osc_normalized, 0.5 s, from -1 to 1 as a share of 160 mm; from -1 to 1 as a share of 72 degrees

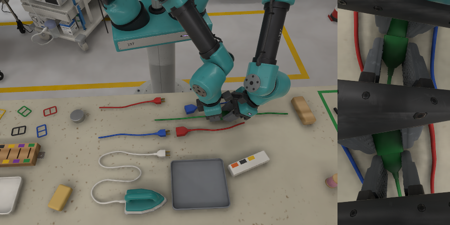R 640 87 22, 5 24 -97, 99 -16 1, 23. L 649 135 23, -10 -55 -83, -99 17 1, 29. Camera 1051 -145 730, -54 9 -84, 20 98 -3

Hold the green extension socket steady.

[0.003, 0.008, -0.014, 0.000, 0.000, 0.000, 0.30, 0.002, -0.010, -0.011, 0.002, 0.002, -0.001, 0.15]
